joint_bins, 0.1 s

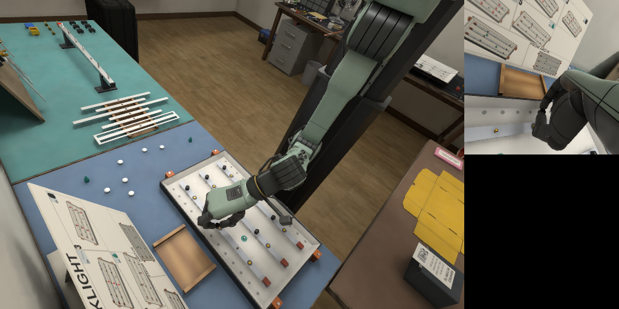R joints -8 -6 126 -28 -90 39, 504 -27 846, 5 -4 -100, 78 -63 6, 1, tips 22 40 129, 24 69 131, 8 52 84, -13 49 75. Torso joints 623. Base. Camera 815 106 1469, -63 -32 -70, -64 74 23

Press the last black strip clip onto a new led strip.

115 128 128 122 121 138 1 128 128 128 128 128 128 128 128 128 128 128 128 128 128 128 128
